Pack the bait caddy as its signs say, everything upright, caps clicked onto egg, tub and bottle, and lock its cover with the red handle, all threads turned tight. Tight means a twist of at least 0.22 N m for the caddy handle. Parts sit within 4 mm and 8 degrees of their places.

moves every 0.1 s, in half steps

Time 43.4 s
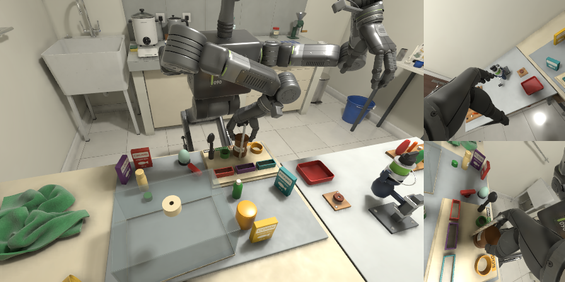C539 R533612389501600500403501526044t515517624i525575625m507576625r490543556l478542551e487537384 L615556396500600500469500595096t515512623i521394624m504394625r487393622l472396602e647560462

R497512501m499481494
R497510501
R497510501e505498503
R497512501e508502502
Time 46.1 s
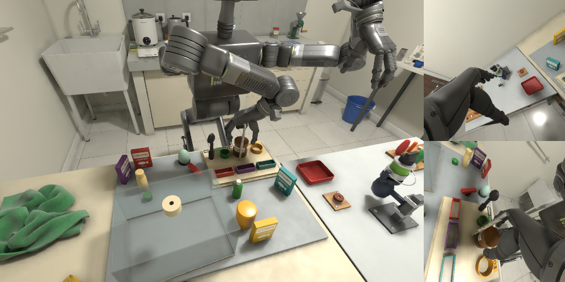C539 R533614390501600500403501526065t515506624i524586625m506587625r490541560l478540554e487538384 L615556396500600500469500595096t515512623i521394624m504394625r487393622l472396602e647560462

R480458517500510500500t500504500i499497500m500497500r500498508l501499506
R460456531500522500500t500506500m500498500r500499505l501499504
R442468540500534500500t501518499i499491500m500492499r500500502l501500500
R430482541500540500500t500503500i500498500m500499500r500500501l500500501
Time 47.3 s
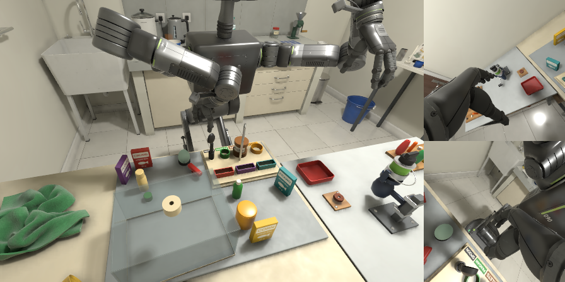C539 R497607402501600500445500584057t515511624i523583625m506583625r490540566l479539560e446530386 L615556396500600500469500595096t515512623i521394624m504394625r487393622l472396602e647560462

R446514460500540500500
R453516447500540500500
R455518442500538500500e437548505
R458520441499538502500e442550505
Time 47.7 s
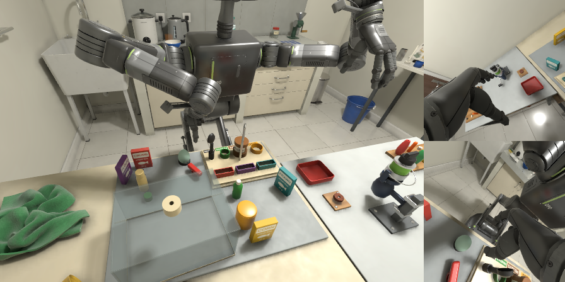C539 R488611391501600500470500595057t515511624i523583625m506583625r490540566l479539560e432536388 L615556396500600500469500595096t515512623i521394624m504394625r487393622l472396602e647560462

R460522442499538502500e448550505
R464520451499532502500e459542506
R472518462500526500500
R484512479
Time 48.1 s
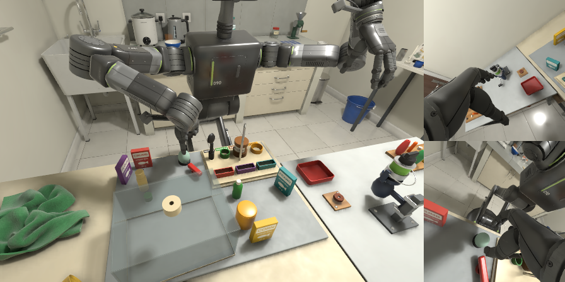C539 R481615382500600500490500600057t515511624i523583625m506583625r490540566l479539560e423545389 L615556396500600500469500595096t515512623i521394624m504394625r487393622l472396602e647560462

hold
hold
hold
hold
hold
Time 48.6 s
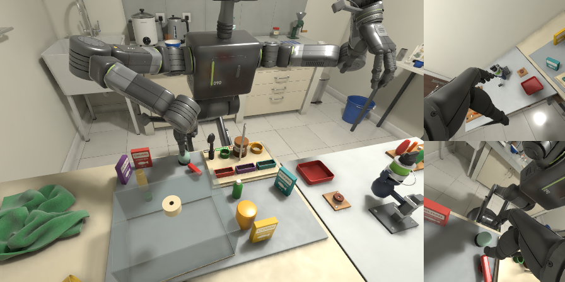C539 R481616381500600500491500600057t515511624i523583625m506583625r490540566l479539560e422546390 L615556396500600500469500595096t515512623i521394624m504394625r487393622l472396602e647560462

R501498503
hold
hold
hold
R499510502500504500500
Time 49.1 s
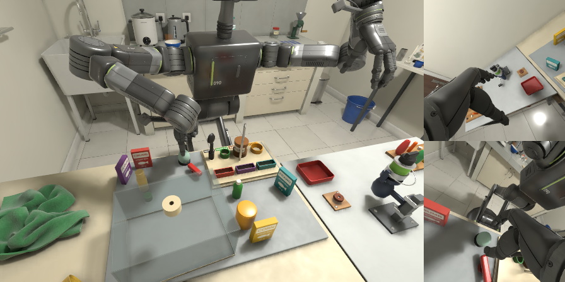C539 R481616382500600500491500600057t515511624i523583625m506583625r490540566l479539560e422546390 L615556396500600500469500595096t515512623i521394624m504394625r487393622l472396602e647560462

R499522502500506500500
R500532500500508500500
R500534500t500502500i500498500m500498500
R500534500t500505500l500500499
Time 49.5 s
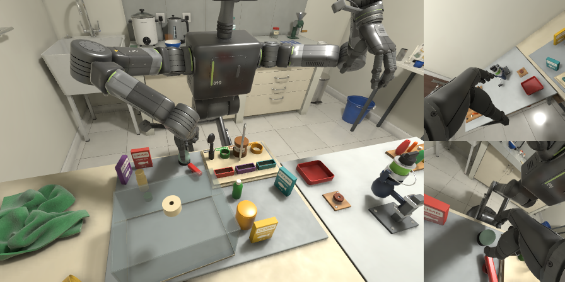C539 R481622381500600500495500600055t515512624i523582625m506582626r490540566l479539560e423548389 L615556396500600500469500595096t515512623i521394624m504394625r487393622l472396602e647560462

R499530502t500503500i500498500m500498500l500500499e502518492
R499522502t500505500i500495500m500495500l501500500e496516498
R499512502t500504500m500495500l500500501e499514497
R499504502t500504500i500495500m500495500
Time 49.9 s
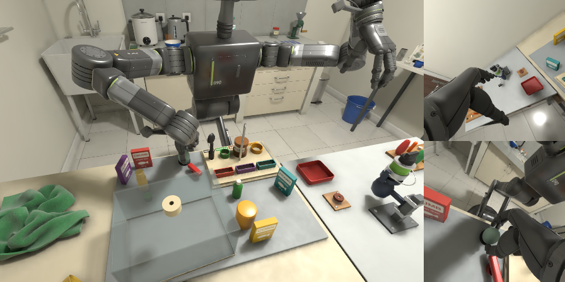C539 R481626381500600500495500600045t515517624i523577625m506577626r490540566l479539560e423551388 L615556396500600500469500595096t515512623i521394624m504394625r487393622l472396602e647560462

Rt500504500i500496500m500495500
Rt500504500i500496500m500495500
Rt500504500i500496500m500495500
Rt500501500i500496500m500495500
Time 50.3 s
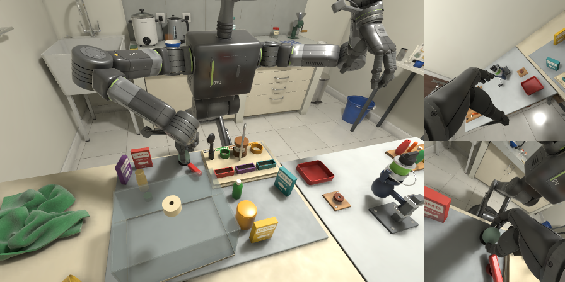C539 R481627381500600500495500600037t515520625i524573625m506572626r490540566l478539560e423552388 L615556396500600500469500595096t515512623i521394624m504394625r487393622l472396602e647560462

Ri500501500m500499500
Rt500505499i500499500m500498499l501500499
Rt501511498i500497499m500497498r500500498l501500497
Ri500496499m500495498r500500497
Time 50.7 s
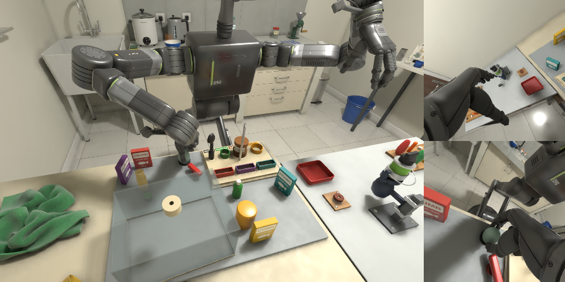C539 R481627381500600500495500600036t515521624i524572625m506572625r490540565l479539558e423552388 L615556396500600500469500595096t515512623i521394624m504394625r487393622l472396602e647560462

R503482504498502499500t500508499m500496499
R509454509498504499500t500508499m500495499r500500497l500500497
R525428521500508500500i499496500r500500497
R544416538500514500500
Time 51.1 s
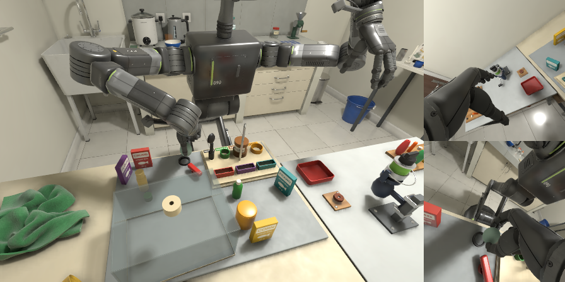C539 R485617384500600500499500600036t515521624i524572625m506571625r491540561l479539555e422549389 L615556396500600500469500595096t515512623i521394624m504394625r487393622l472396602e647560462

R561416548500518500500t500510498m500494498r500500497l501501498e519458503
R571424555500520500500t501511498i500495499l501501498e529452501
R580432555502522501500t501512498r500501497l500501498
R587442554502524501500l500500498
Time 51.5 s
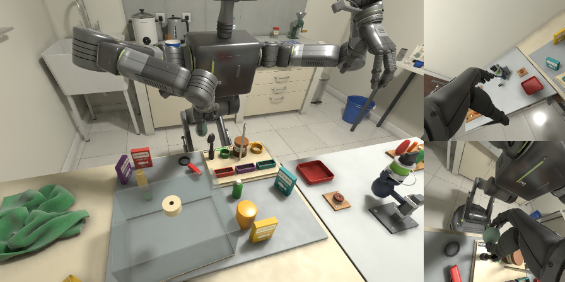C539 R499603394499600500513500599035t515521624i524572625m507571625r491540558l479540553e427540389 L615556396500600500469500595096t515512623i521394624m504394625r487393622l472396602e647560462

R597456544501524498500i499495499l500501498
R605474528501522498500r499501499
R612492513501522498500
R615506506501522498500
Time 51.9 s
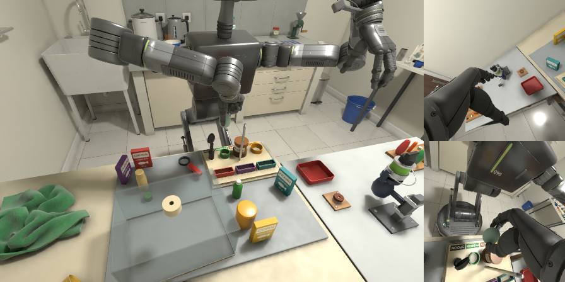C539 R520598399499600500528500596035t515521624i524572625m507571625r490541557l479541551e441535385 L615556396500600500469500595096t515512623i521394624m504394625r487393622l472396602e647560462

R617514503499522497500r500501499l500501500e601492481
R616522500499522497500
R607538495499522497500
R591556487501522498500
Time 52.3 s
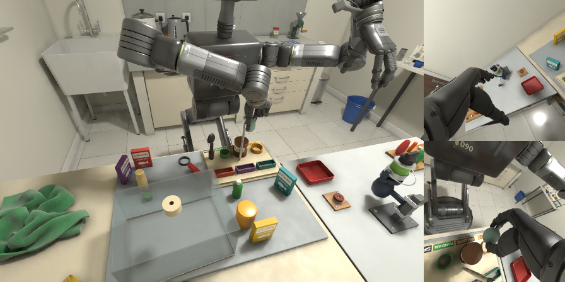C539 R543604399500600500542500591035t515521624i524572625m507571625r490542556l478542551e460534382 L615556396500600500469500595096t515512623i521394624m504394625r487393622l472396602e647560462

R566566479501520498500
R538566474499516497500
R514552476
R502526487498504499500
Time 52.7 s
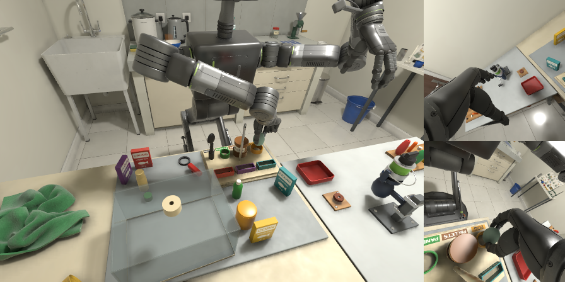C539 R550616394500600501550499587035t515521624i524572625m507571625r490542556l478542551e469541379 L615556396500600500469500595096t515512623i521394624m504394625r487393622l472396602e647560462

hold
hold
hold
hold
hold
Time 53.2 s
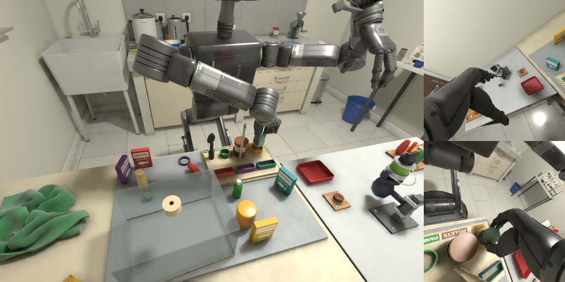C539 R550616394500600500550500586035t515521624i524572625m507571625r490542556l478542551e469542379 L615556396500600500469500595096t515512623i521394624m504394625r487393622l472396602e647560462

R496500500
hold
R496498500
hold
hold
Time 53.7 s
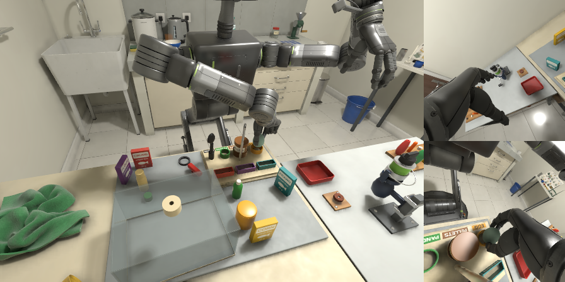C539 R550616394500600500550500586035t515521624i524572625m507571625r490542556l478542551e469542379 L615556396500600500469500595096t515512623i521394624m504394625r487393622l472396602e647560462

hold
R497500501501500498500
R496504503
R496508503503500499500
R496510503
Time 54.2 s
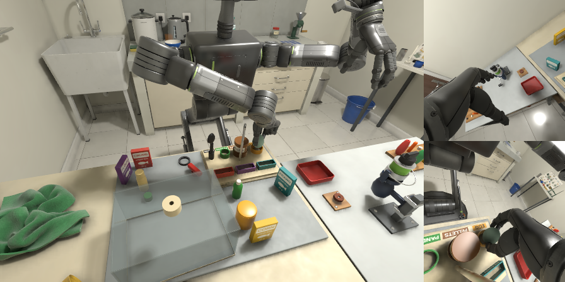C539 R550617394501600501550498586035t515521624i524572625m507571625r490542556l478542551e469543378 L615556396500600500469500595096t515512623i521394624m504394625r487393622l472396602e647560462

R499512502
R499510502
R499510502
R497510501
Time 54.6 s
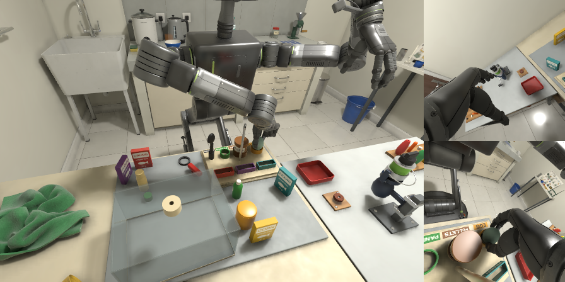C539 R550620394501600502550498586035t515521624i524572625m507571625r490542556l478542551e469544378 L615556396500600500469500595096t515512623i521394624m504394625r487393622l472396602e647560462

R497512501
R497510501
R497506501
hold
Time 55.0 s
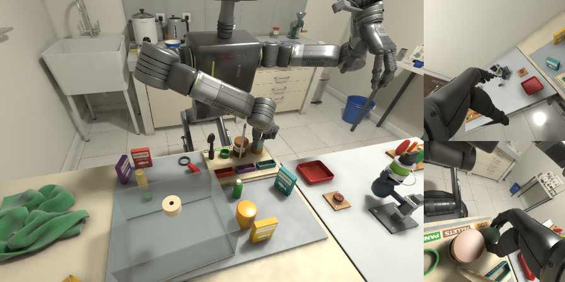C539 R550622394501600502550498586035t515521624i524572625m507571625r490542556l478542551e469546378 L615556396500600500469500595096t515512623i521394624m504394625r487393622l472396602e647560462

hold
Rt501508498i500496499m500496499r500501500
Rt500502500i500499500m500499500
R497496501t500499500i500501500m500501500r500499500
Rt500499500i500502500m500501500r500499500
R497494501t500498500i500502500m500502500
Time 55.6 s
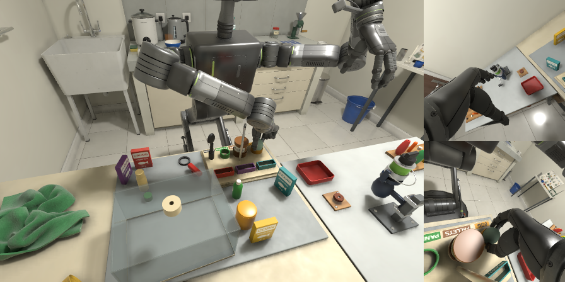C539 R550622394501600502550498586038t515519624i524573625m507573625r490542556l478542551e469546378 L615556396500600500469500595096t515512623i521394624m504394625r487393622l472396602e647560462

R499490502t500498500i500503500m500502500
R499468502t500494500i500506500m500507500r500500502l500499501
R499446497498502499500t500493500i500507500m500508500r500499504l500498503
R508432475496510496500l501498505
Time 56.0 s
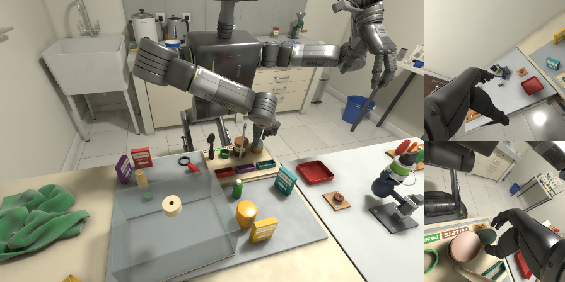C539 R550616394501600501551499586049t515515624i524579625m507579626r490541558l478541552e468543379 L615556396500600500469500595096t515512623i521394624m504394625r487393622l472396602e647560462

R518436451493520492500t500505500i500496500m500495500r500499508l501498507
R527452428489528490500i500489500m500489500
R529474416487532489500m500489500
R529488411486534488500t500505500i500495500l500500501
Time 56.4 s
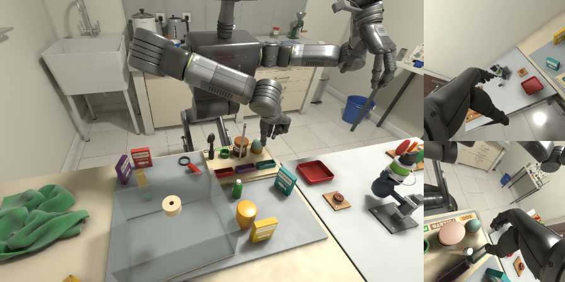C539 R555607381506600494564500577038t515519625i524571625m507571626r490540566l479539559e467539380 L615556396500600500469500595096t515512623i521394624m504394625r487393622l472396602e647560462

R528494409485536486500t500504500i500498500
R526498412487534487500t500504500
R522504415487532487500t500501500i500498500m500499500
R520510425487528489500t500506499i499496499m500497499r500500498l500500499
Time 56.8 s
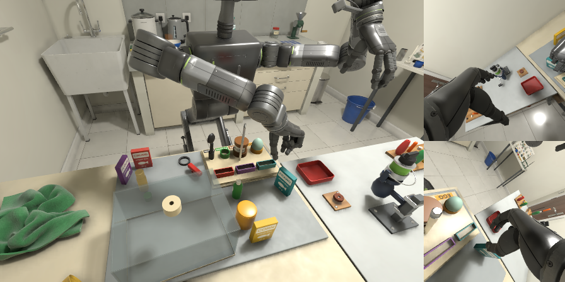C539 R561607362512598483581500559032t515523625i524569625m507569626r490540566l479539560e467540380 L615556396500600500469500595096t515512623i521394624m504394625r487393622l472396602e647560462

R513512442491522491500t500502500i499500500m499500500r499500500l500499500
R505508467496512496500i500501500m500501500l500500501
R499502488496506498500r500500501l500500501
Rm500501500
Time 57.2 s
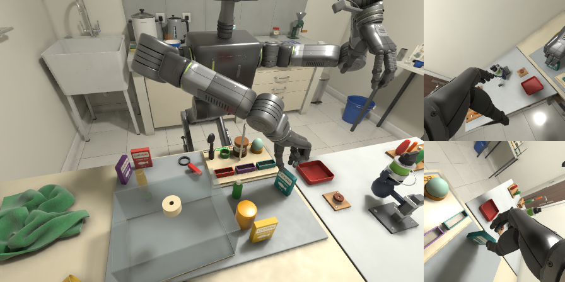C539 R563609354513597478586500550029t515525624i524569625m506569625r490540566l479539560e469541379 L615556396500600500469500595096t515512623i521394624m504394625r487393622l472396602e647560462

hold
hold
hold
R498506499
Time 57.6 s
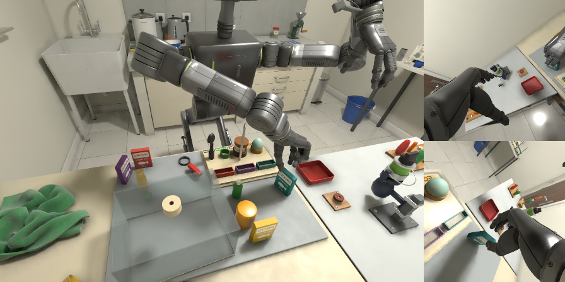C539 R563609354513597477586500550030t515525625i524569625m506569625r490540566l479539560e468541379 L615556396500600500469500595096t515512623i521394624m504394625r487393622l472396602e647560462

R499516502500498500500
R499524502
R499526502t500502500i500498500m500498500
R497526501t500505499m500498499l500500499
